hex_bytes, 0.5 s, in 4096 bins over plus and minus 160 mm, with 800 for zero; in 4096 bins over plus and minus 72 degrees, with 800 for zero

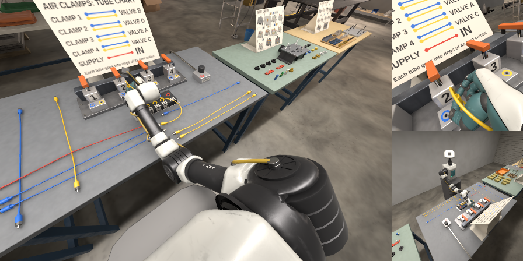R -321 444 559, -82 55 14, 15 -3 99, 2, tips 20 35 106, 18 58 108, 6 45 62, -10 43 56, -22 42 50. Base. Camera 504, 5 82 58, 100 -6 0

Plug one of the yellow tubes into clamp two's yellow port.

7C57F782B800800800FF8800800800800800800800800800800800800800800800800800800
